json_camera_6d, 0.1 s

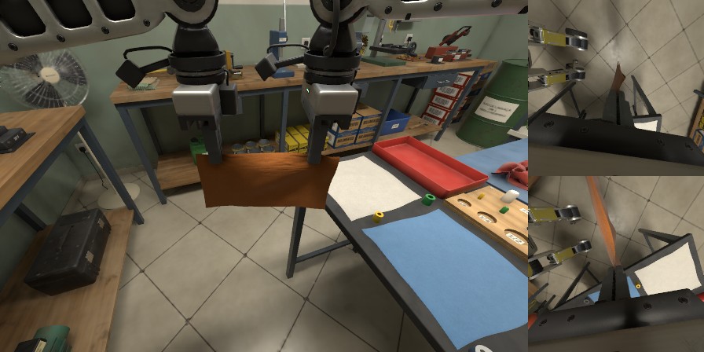R 85 -37 345, 0 78 63, 0 -63 78, 2. L -83 -36 345, 0 78 63, 0 -63 78, 2. Base. Head 0 39. Camera 438, 0 -78 -63
{"right": {"position": [0.085, -0.037, 0.345], "rotation": [-1.000, -0.002, 0.001, 0.002, -0.627, 0.779], "gripper": 0.002}, "left": {"position": [-0.083, -0.036, 0.345], "rotation": [-1.000, 0.003, 0.004, 0.001, -0.628, 0.779], "gripper": 0.002}, "base": [0.000, 0.000, 0.000], "head": [0.000, 0.681]}

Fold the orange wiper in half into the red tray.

{"right": {"position": [0.085, -0.037, 0.347], "rotation": [-1.000, -0.001, 0.000, 0.001, -0.626, 0.780], "gripper": 0.001}, "left": {"position": [-0.083, -0.036, 0.347], "rotation": [-1.000, 0.003, 0.003, 0.000, -0.625, 0.780], "gripper": 0.000}, "base": [0.025, 0.000, 0.000], "head": [0.002, 0.681]}
